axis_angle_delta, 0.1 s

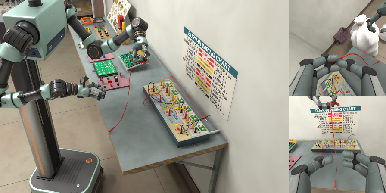R 420 -146 324, 77 54 -33, 58 -82 0, 18, tips 0 -18 130, 12 17 131, -12 17 130. L 586 -23 439, 18 -84 -51, -82 16 -55, 0, tips 0 6 130, 12 -5 132, -12 1 129. Base. Camera 857 -1336 1197, -15 79 -59, 98 19 0

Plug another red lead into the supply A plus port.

right position: 0.0 0.0 0.0; gripper: 1.8; index: 0.0 0.0 0.0; middle: 0.0 0.0 0.0
left position: 0.7 4.6 -3.2; rotation: -0.01 0.41 0.91 12.3; gripper: 0.0; thumb: 0.0 -0.9 -0.7; index: 0.0 0.9 -0.5; middle: 0.0 0.3 -0.2
base: 0.0 0.0 0.0
